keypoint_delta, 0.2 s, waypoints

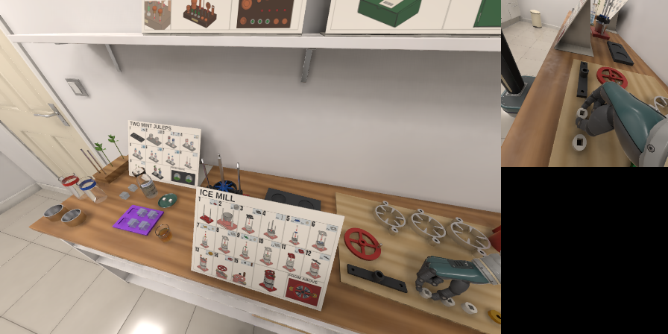R 529 611 141, -24 92 -29, -82 -4 56, 8, tips 15 31 124, 15 65 125, 7 44 69, -10 40 61, -21 39 55. Base. Head 14 40. Camera 639, 0 65 76, 100 0 0

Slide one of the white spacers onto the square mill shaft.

R500501500494500504508500495t500504499i501495499m500500497r500500498l500501498
